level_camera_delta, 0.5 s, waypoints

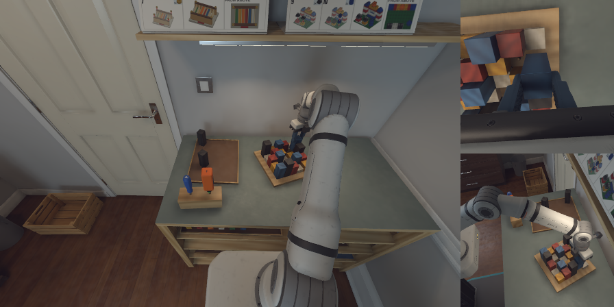R 357 618 701, 1 100 1, 95 -1 32, 36. Base. Camera 755, 0 72 69, 100 0 0

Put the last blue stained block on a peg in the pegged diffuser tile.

R500535500500500500492 B500500500
